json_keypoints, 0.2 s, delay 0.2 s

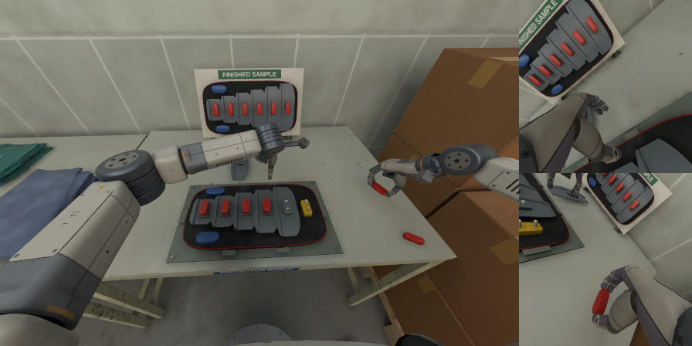R 498 -449 89, 1 -1 -100, 92 40 0, 48, tips 15 14 124, 24 77 125, 6 77 125, -9 41 57, -21 39 52. L 622 -77 88, 0 0 -100, -100 2 0, 72, tips 15 -3 125, 24 -90 125, 6 -90 125, -10 -40 66, -22 -40 58. Base. Head -4 44. Camera 132 -6 538, 72 -5 -69, -7 -100 0
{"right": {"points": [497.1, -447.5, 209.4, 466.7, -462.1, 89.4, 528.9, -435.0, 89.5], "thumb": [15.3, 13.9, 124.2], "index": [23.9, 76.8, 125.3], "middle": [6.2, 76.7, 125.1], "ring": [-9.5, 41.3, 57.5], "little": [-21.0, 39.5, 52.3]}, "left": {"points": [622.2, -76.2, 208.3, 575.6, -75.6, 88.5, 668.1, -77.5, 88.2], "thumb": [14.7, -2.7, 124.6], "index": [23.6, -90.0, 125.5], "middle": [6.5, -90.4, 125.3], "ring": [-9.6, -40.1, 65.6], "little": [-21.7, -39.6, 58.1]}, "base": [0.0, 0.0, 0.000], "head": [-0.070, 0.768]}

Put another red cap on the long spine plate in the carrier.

{"right": {"points": [489.5, -344.3, 208.8, 464.3, -351.1, 88.7, 515.3, -336.8, 88.8], "thumb": [16.2, 29.1, 122.2], "index": [22.9, 68.6, 124.3], "middle": [6.2, 68.4, 123.2], "ring": [-10.1, 42.8, 55.4], "little": [-21.3, 41.2, 50.6]}, "left": {"points": [700.9, -12.7, 207.6, 654.8, -12.3, 87.5, 747.4, -14.1, 87.6], "thumb": [14.8, -2.2, 124.6], "index": [23.5, -90.0, 125.5], "middle": [6.4, -90.6, 125.3], "ring": [-9.7, -40.1, 65.4], "little": [-21.6, -39.6, 58.9]}, "base": [0.0, 0.2, 0.000], "head": [-0.068, 0.768]}
